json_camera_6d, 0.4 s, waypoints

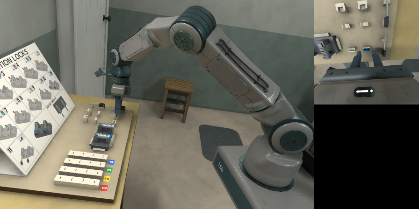R -161 18 978, -14 88 46, 2 -46 89, 33. Base. Camera 1390, 14 -87 -47
{"arm": {"position": [-0.161, 0.018, 0.978], "rotation": [-0.990, -0.130, -0.047, 0.019, -0.464, 0.885], "gripper": 0.033}, "base": [0.000, 0.000, 0.000]}

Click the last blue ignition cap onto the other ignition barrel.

{"arm": {"position": [-0.164, 0.033, 0.988], "rotation": [-0.990, -0.133, -0.048, 0.021, -0.468, 0.883], "gripper": 0.033}, "base": [0.000, 0.000, 0.000]}
